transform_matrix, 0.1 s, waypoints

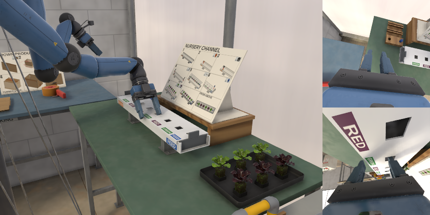R 536 49 958, 24 -57 -78, 92 39 0, 66. L 279 537 1151, 59 27 -76, 42 -91 0, 26. Base. Camera 502 -929 1321, 8 94 -33, 100 -9 -2
right matrix: -0.303 0.922 0.240 0.536 0.723 0.387 -0.572 0.049 -0.620 0.000 -0.784 0.958; gripper: 0.066
left matrix: 0.691 0.424 0.586 0.279 0.327 -0.905 0.271 0.537 0.645 0.004 -0.764 1.151; gripper: 0.026
base: 0.000 0.000 0.000

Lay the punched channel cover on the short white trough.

right matrix: -0.290 0.924 0.248 0.536 0.726 0.381 -0.572 0.049 -0.623 0.014 -0.782 0.958; gripper: 0.068
left matrix: 0.692 0.426 0.583 0.280 0.328 -0.905 0.273 0.537 0.644 0.002 -0.765 1.151
